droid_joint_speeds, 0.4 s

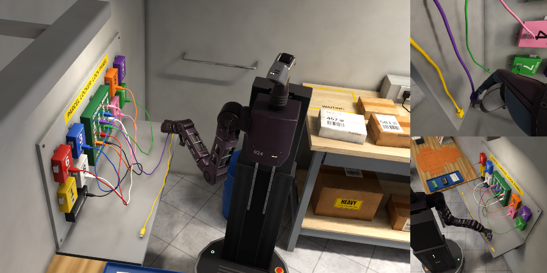R joints 2 3 128 116 0 -60 -65, -194 -507 907, -73 -12 -68, 15 -99 0, 2, tips 11 28 105, 13 48 106, 5 38 53, -8 35 48, -18 34 43. Torso joints 741. Base. Camera 1429 54 2152, -79 -18 -59, -28 96 8

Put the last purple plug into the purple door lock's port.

[0.00, -0.01, 0.00, -0.02, 0.01, 0.02, 0.00, 0.99, 0.000, 0.000, 0.000, 0.000, 0.000, 0.000, 0.000, 0.000, 0.000, 0.000, 0.000, 0.000, 0.000, 0.000, 0.000, 0.036, 0.000, 0.000, 0.000]
